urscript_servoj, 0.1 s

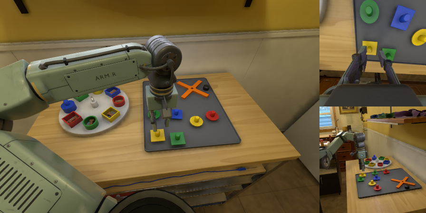R joints -63 111 69 131 -119 -92 -76, 543 -52 952, 0 1 -100, 5 -100 -1, 32. Torso joints 616. Base. Head -7 45. Camera 236 -10 1347, 70 -9 -71, -13 -99 0
servoj([-1.0931, 1.9291, 1.1971, 2.2941, -2.0744, -1.6041, -1.3257])
rq_move(188)
set_torso([0.616])
set_base([0.000, 0.000, 0.0000])
set_head([-0.1262, 0.7929])

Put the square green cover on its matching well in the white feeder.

servoj([-0.9570, 1.9123, 1.2073, 2.3383, -2.0619, -1.5800, -1.4963])
set_torso([0.617])
